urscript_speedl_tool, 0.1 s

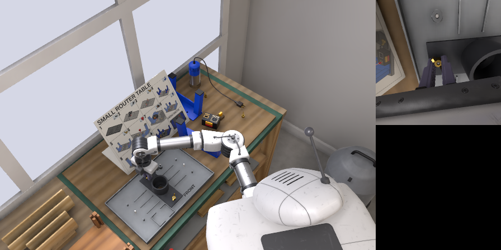R -230 1348 792, 0 100 0, 83 0 -56, 13. Base. Camera 1392, -3 78 62, 100 4 0

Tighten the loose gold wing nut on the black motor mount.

speedl(in_tool([0.000, 0.000, 0.000, 0.00, 0.00, 0.00]), a=5)
rq_move(192)
set_base([0.000, 0.000, 0.00])
